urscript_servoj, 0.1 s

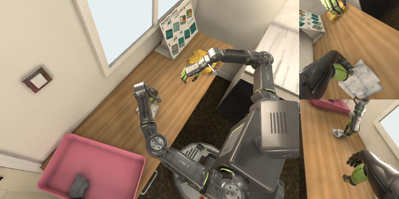R joints 94 72 -82 114 98 -63 -4, 448 -256 131, 0 0 -100, 70 71 0, 37, tips 15 21 125, 21 72 126, 4 72 126, -12 74 121, -28 75 109. L joints 93 7 -91 50 112 -75 -49, 567 -12 71, -2 21 -98, 1 98 21, 0, tips 14 -37 125, 18 -52 126, 4 -49 126, -13 -47 122, -27 -49 109. Torso joints 284. Base. Camera 275 387 980, 30 -39 -87, -80 -60 -1
servoj([1.6419, 1.2630, -1.4305, 1.9819, 1.7077, -1.1064, -0.0667]) # right
rq_move(158) # right
set_thumb([0.015, 0.021, 0.125]) # right
set_index([0.021, 0.072, 0.126]) # right
set_middle([0.004, 0.072, 0.126]) # right
set_ring([-0.012, 0.074, 0.121]) # right
set_little([-0.028, 0.075, 0.109]) # right
servoj([1.6181, 0.1204, -1.5826, 0.8746, 1.9494, -1.3126, -0.8550]) # left
rq_move(255) # left
set_thumb([0.014, -0.037, 0.125]) # left
set_index([0.018, -0.052, 0.126]) # left
set_middle([0.004, -0.049, 0.126]) # left
set_ring([-0.013, -0.047, 0.122]) # left
set_little([-0.027, -0.049, 0.109]) # left
set_torso([0.284])
set_base([0.000, 0.000, 0.0000])

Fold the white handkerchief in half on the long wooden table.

rq_move(157) # right
set_ring([-0.012, 0.074, 0.122]) # right
set_little([-0.027, 0.075, 0.109]) # right
servoj([1.6016, 0.0057, -1.6137, 0.7649, 1.9087, -1.3266, -0.8470]) # left
set_thumb([0.019, -0.069, 0.110]) # left
set_index([0.020, -0.035, 0.118]) # left
set_middle([0.005, -0.040, 0.121]) # left
set_ring([-0.013, -0.048, 0.122]) # left
